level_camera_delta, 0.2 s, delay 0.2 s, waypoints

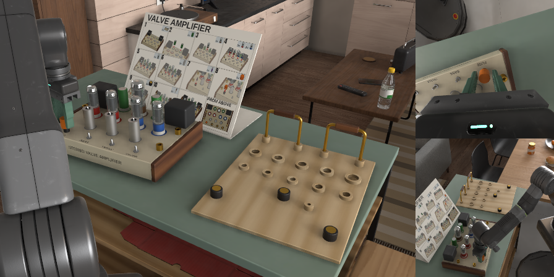R -366 523 1008, 0 100 -1, -75 1 66, 34. Base. Camera 610, 0 49 87, 100 -1 0

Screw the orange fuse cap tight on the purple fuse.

R501500500501437501500 B500500500
